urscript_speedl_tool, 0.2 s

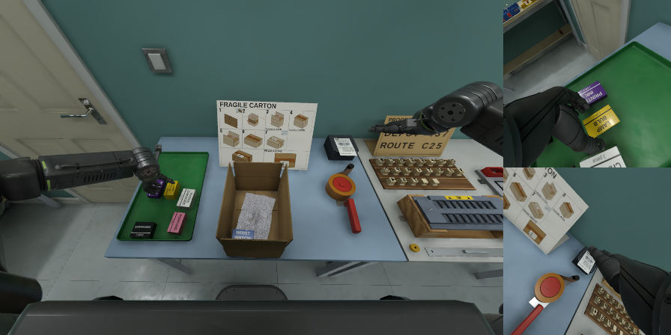R 401 385 370, 0 99 -17, 1 17 99, 24, tips 47 87 62, 22 120 81, 3 129 86, -15 119 85, -33 104 70. L -341 589 375, 36 91 20, 93 -37 -1, 55, tips 13 -6 104, 18 -73 105, 4 -74 105, -10 -74 102, -23 -75 91. Base. Head 0 52. Camera 1529, 0 79 61, 100 0 0

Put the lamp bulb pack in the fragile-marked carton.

speedl(in_tool([0.000, 0.000, 0.000, 0.00, 0.00, 0.00]), a=5) # right
rq_move(177) # right
set_thumb([0.000, 0.000, 0.000]) # right
set_index([0.000, 0.000, 0.000]) # right
set_middle([0.000, 0.000, 0.000]) # right
set_ring([0.000, 0.000, 0.000]) # right
set_little([0.000, 0.000, 0.000]) # right
speedl(in_tool([-0.017, -0.032, 0.102, 0.00, -0.01, 0.02]), a=5) # left
rq_move(80) # left
set_thumb([0.000, 0.000, 0.000]) # left
set_index([0.000, 0.000, 0.000]) # left
set_middle([0.000, 0.000, 0.000]) # left
set_ring([0.000, 0.000, 0.000]) # left
set_little([0.000, 0.000, 0.000]) # left
set_base([0.000, 0.000, 0.00])
set_head([0.00, 0.00])
